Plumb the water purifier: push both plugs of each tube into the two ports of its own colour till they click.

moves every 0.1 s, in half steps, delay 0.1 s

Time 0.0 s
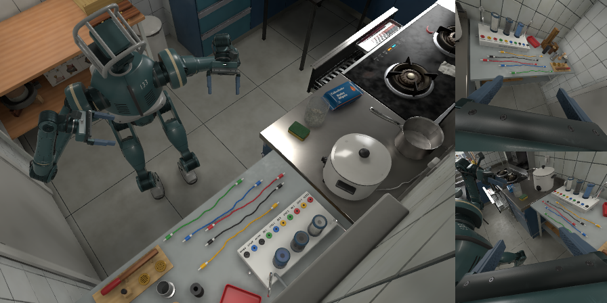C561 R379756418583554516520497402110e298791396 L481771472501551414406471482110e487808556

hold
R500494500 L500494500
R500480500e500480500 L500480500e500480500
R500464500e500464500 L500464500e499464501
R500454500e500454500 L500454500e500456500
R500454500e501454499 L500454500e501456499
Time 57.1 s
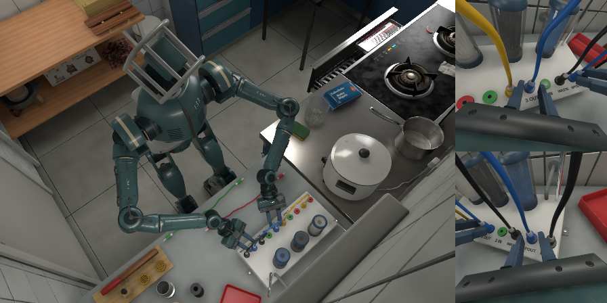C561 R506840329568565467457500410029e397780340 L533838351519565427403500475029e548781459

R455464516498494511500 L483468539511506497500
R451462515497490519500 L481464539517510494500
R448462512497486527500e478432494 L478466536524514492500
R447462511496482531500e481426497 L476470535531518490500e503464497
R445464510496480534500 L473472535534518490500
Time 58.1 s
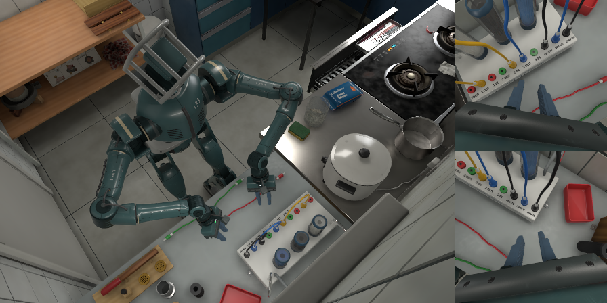C561 R476821336536590477489480403029e385753339 L520822371515591461402520509029e548757456

R430498509496482534500 L471492541531518490500e486472479
R430502509496482534500 L469498542532518489500
R430502509496482534500 L468500544534518490500
R430502509495482536500 L468500544534518490500
R428500510495482536500 L468500544532518489500
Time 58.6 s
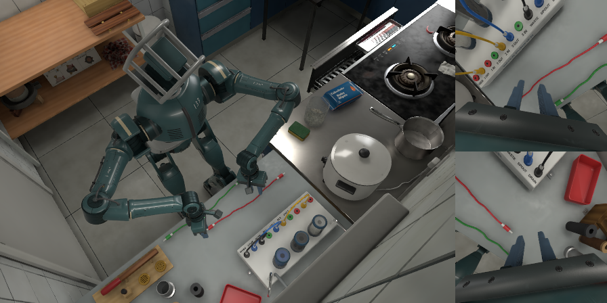C561 R455821339506597477515476404029e380749340 L511821384521597489409524534029e543751450

R427500509496482534500 L468500544532518489500
R428500508496482534500 L468502544532518491500
R431502507496482534500 L469506542532518491500
R434504507496482534500e497486503 L472514540534518490500
R434510507496482534500 L475520537532518489500
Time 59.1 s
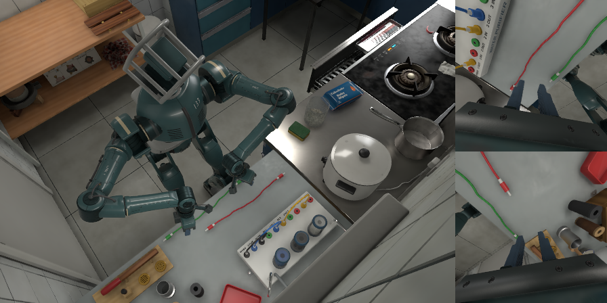C561 R436822341480594473539482410029e378746341 L503823396531594514419518556029e537749440

R438520506494482533500 L479526535531518490500
R444530505494482533500 L480532533531518490500
R448536507496482534500 L480534531532518489500
R452542505496482534500 L480534531534518490500
R456544503496484529500 L481534526529516492500
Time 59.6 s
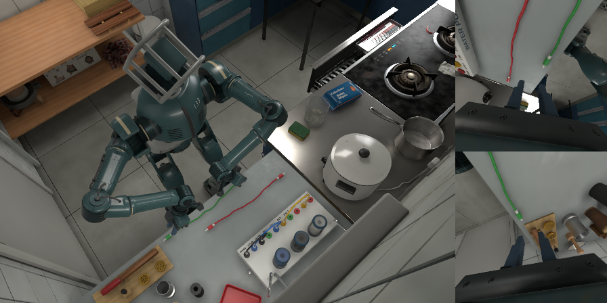C561 R422831343458583463557493418029e383748340 L497832405544583534431506572029e528755429

R463548505497486524500 L484538523524514492500
R475552504499490518500 L487546518517510494500
R486554503499494513500e525548493 L491552510511506497500
R496554504e517550494 L493552502
R500548503 L497546497
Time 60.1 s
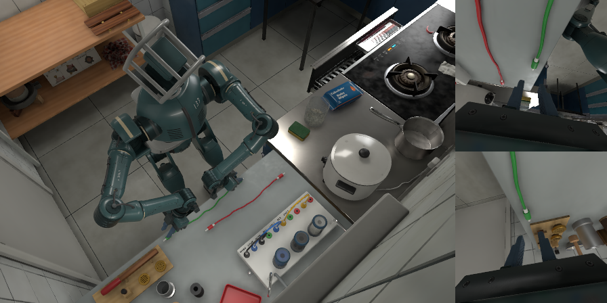C561 R417845344450576459563500422029e390758338 L494845408550577541436500577029e521765423

R503532503 L499534499500500500500
R501520501 L499524499
R501510501
R500504500
hold
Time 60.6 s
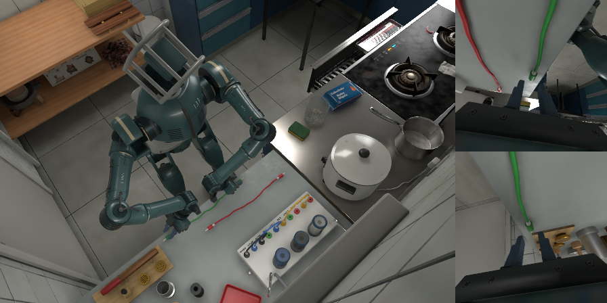C561 R417849344450577459563500422029e392762338 L494849407550577541436500577029e519768422

L500500500
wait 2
R501506501 L500506500
R501512501e500520500 L500512500
R500520500499500501500e499530499 L499520501
R500524500 L499524501499500501500
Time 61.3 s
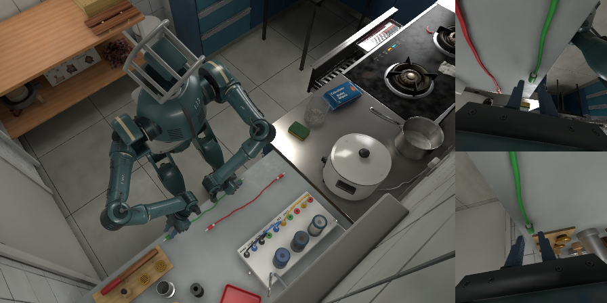C561 R417851344450576459563500422029e392765338 L494851407550577541436500577029e519770422

R499524499 L501524501
R497522497 L504522504
R497516497 L504514504
R499510499 L503508500
L500504500
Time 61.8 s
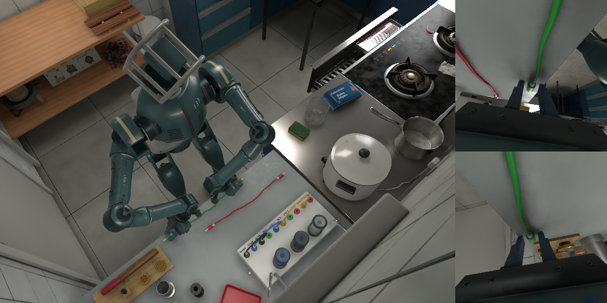C561 R417857344450576459563500422029e393768338 L495856408549577540436500577029e519773422

hold
hold
L500500500
R500500500500500500471 L500500500500500500471
hold
hold
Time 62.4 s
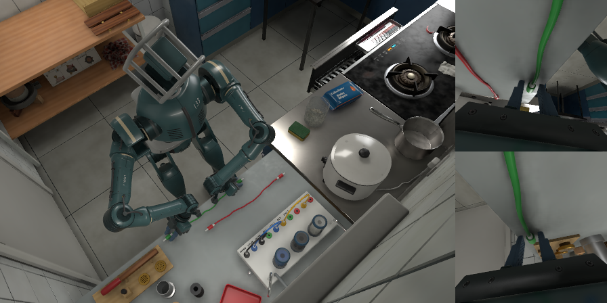C561 R417857344450576459563500422019e393768338 L495856408549577540436500577019e519773422

hold
hold
hold
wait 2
R500488500 L500490500
R500474500 L500476500
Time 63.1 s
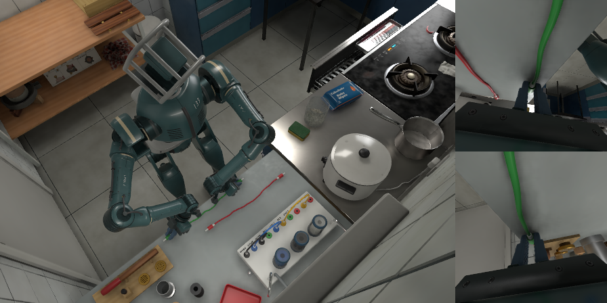C561 R417856344450576459563500422013e392768338 L495856408549577540436500577012e519772422

R503454500501500499500 L501454499499500501500
R506438500501502496500 L503438497496498502500
R514430499501506490500 L508432494492494503500
R524430500501510484500 L511434491485490505500
R537436501503514476500 L513442485478486507500
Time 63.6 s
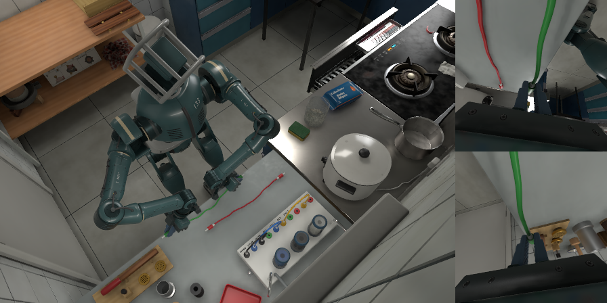C561 R420839344454580461560496420013e385759338 L496840407545581536433504574012e525761426

R545446501504516471500 L516452482473484508500
R548450501504516469500 L518456481471484508500e537456542
R550452502504518469500 L519456479469482510500
R550452502504518469500 L519456479469482510500
R551452500506518467500 L520456478469482510500
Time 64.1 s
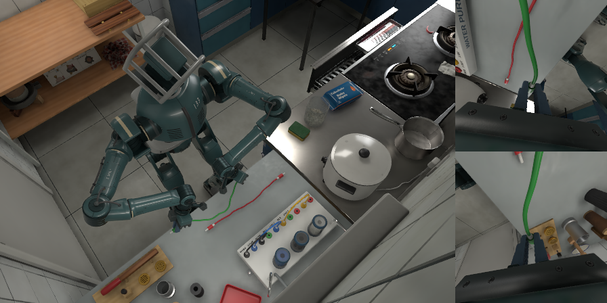C561 R434824344476593471541483410012e378753340 L501826401532593516421517558012e535751438

R551452500504518466500 L519456479469482510500
R551456500503516467500 L519458479469484510500
R555466502504516469500 L520460478469484510500
R561478504506518467500 L523464478469482510500
R568494505504518466500 L530474479469482510500
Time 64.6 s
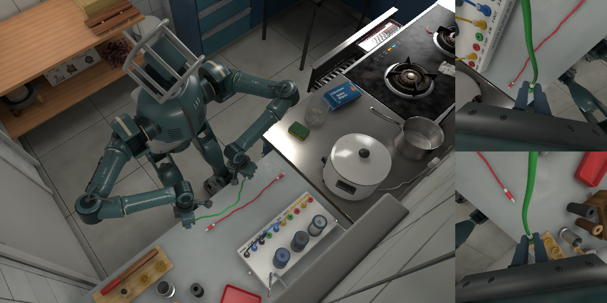C561 R450815344502597477519477405012e376751340 L507815395522597493410523538012e544746452

R573504507503516467500 L536486479469482510500
R573510507504516469500e522508496 L541498478469482510500
R573510507506518467500 L544508478469484510500
R575510506504518466500 L546514479469484510500
R575510506504518466500 L547514478468482509500
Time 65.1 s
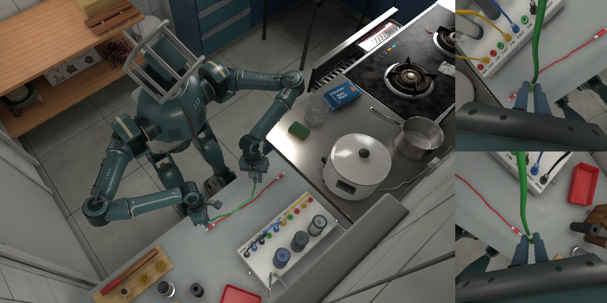C561 R470817346528593477496478403013e382755339 L519816389516593468404522516012e551751467

R574510505504516466500 L549512479468482509500e517522553
R571510505504516466500 L549512479468482511500
R571510505504518466500 L550512478468482511500
R571508505504518469500 L550512478469482510500
R571508505504516469500 L549510479469482510500
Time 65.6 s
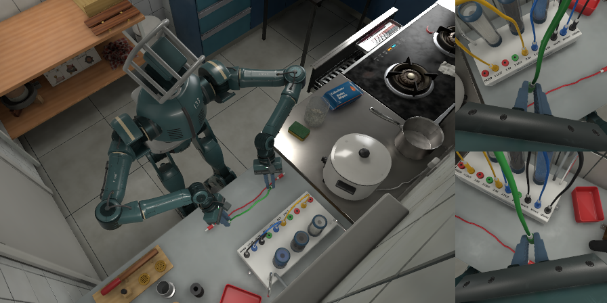C561 R490820347551582474474486404013e390762338 L532819383515582444401514494012e554760480

R573508507504516466500e535534500 L547510481469482510500
R571508505504518466500e538536502 L547510478469484507500e501520520
R568510502504516469500e540542507 L548512476471484508500e503530524
R562518497503512476500e539544508 L541518475476488508500
R558524493503510481500e537538510 L533528473482490505500
